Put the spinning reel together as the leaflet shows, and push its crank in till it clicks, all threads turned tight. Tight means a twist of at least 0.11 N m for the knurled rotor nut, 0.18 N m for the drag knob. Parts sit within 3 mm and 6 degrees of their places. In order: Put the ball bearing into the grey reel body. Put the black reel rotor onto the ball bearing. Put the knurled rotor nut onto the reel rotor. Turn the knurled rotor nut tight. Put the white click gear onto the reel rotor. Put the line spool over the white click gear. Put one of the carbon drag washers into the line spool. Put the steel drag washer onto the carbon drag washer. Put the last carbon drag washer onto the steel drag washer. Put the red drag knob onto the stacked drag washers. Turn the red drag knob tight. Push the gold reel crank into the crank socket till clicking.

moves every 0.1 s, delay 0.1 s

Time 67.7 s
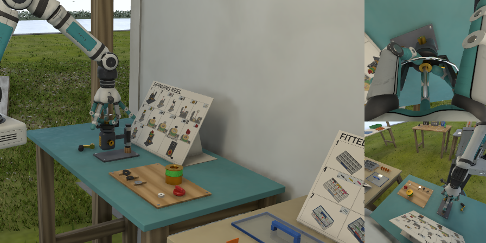C515 R432630713500600500420500560024t500480633i610464632m512516633r488516633l388463630e359508672

R500500499500500500500t500503497i498501502m498497497r502497497l505502504
Ri495502504m498497499l508503507
Rt500502499i494502505l507502506
R500499499500503500500i494502504l504501503
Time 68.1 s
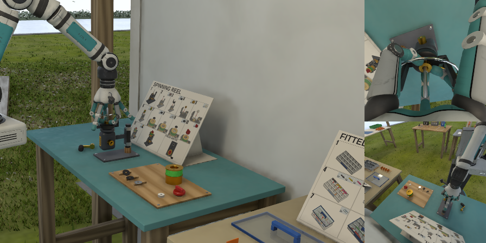C515 R432630713500600500419500559022t500481631i607465634m511516632r489515632l394466636e360508673

R500499499500508500500i494502504l503501502
R500499499500519500500i495501503
R500499498501530500500t500502499i494502504l502501502
R500499498501541500500i494502504m498498498l503501502
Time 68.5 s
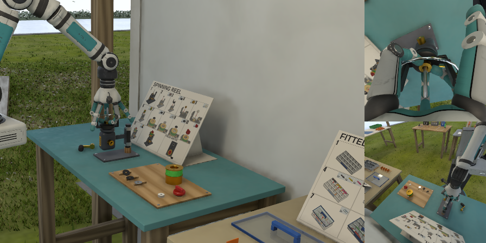C515 R432630713500600500425500566021t500481631i600468639m511515632r489515632l399467639e360508673

R500499499500548500500i495502503l502501501
R500499499500552500500r502497498l500500499
R500499499500553500500l497499498
R499499499500553500500i498500501
